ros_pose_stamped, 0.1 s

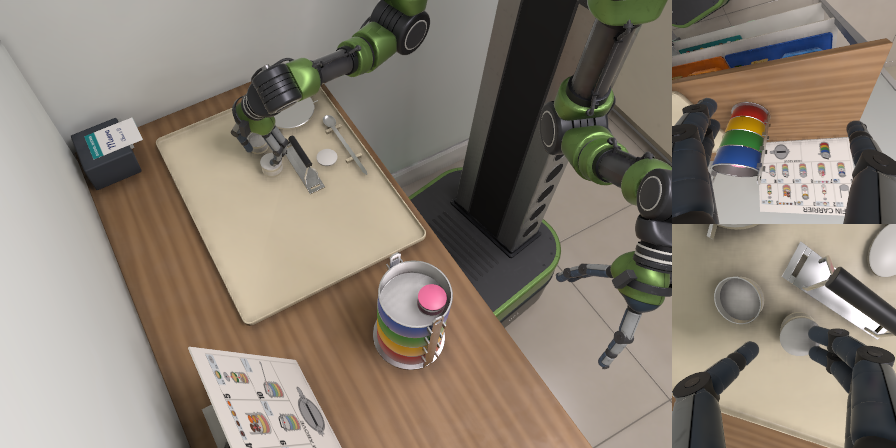R 506 -244 60, 0 1 -100, -44 90 1, 50, tips 0 -35 145, 12 33 147, -12 33 147. L 344 476 203, 38 -19 -91, 45 89 0, 126, tips 0 75 145, 12 -74 147, -12 -74 147. Base. Camera 878 571 1139, -30 -44 -85, -79 62 -4
right_pose: {position: {x: 0.5060, y: -0.2440, z: 0.0597}, orientation: {x: 0.227, y: -0.974, z: -0.003, w: 0.001}}
right_gripper: {position: 0.0502}
right_thumb: {thumb_x: 0.0000, thumb_y: -0.0346, thumb_z: 0.1451}
right_index: {index_x: 0.0115, index_y: 0.0325, index_z: 0.1468}
right_middle: {middle_x: -0.0115, middle_y: 0.0330, middle_z: 0.1469}
left_pose: {position: {x: 0.3437, y: 0.4758, z: 0.2035}, orientation: {x: 0.228, y: 0.950, z: -0.050, w: 0.210}}
left_gripper: {position: 0.1261}
left_thumb: {thumb_x: 0.0000, thumb_y: 0.0752, thumb_z: 0.1454}
left_index: {index_x: 0.0115, index_y: -0.0741, index_z: 0.1465}
left_middle: {middle_x: -0.0115, middle_y: -0.0741, middle_z: 0.1465}
base: {forward: 0.0000, left: 0.0000, turn_left: 0.000}

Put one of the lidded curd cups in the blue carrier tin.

right_pose: {position: {x: 0.4974, y: -0.2274, z: 0.0623}, orientation: {x: 0.227, y: -0.974, z: -0.007, w: 0.000}}
right_gripper: {position: 0.0507}
right_thumb: {thumb_x: 0.0000, thumb_y: -0.0347, thumb_z: 0.1452}
right_index: {index_x: 0.0115, index_y: 0.0330, index_z: 0.1467}
right_middle: {middle_x: -0.0115, middle_y: 0.0336, middle_z: 0.1466}
left_pose: {position: {x: 0.3426, y: 0.4763, z: 0.2035}, orientation: {x: 0.228, y: 0.949, z: -0.050, w: 0.211}}
base: {forward: -0.0002, left: 0.0000, turn_left: 0.000}
